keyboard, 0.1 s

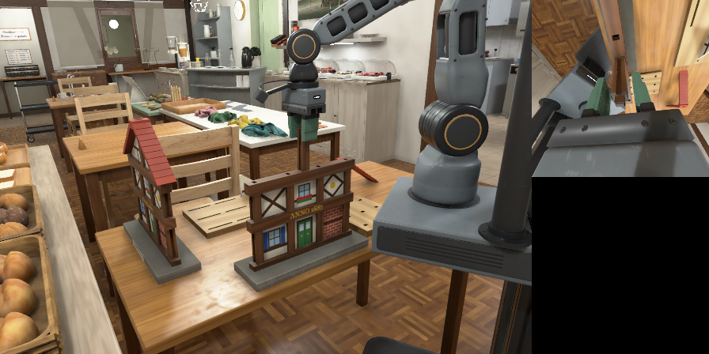R 77 195 844, 0 100 0, -53 0 85, 36. Base. Camera 521, -1 33 94, 100 4 0

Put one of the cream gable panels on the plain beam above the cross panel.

> r5
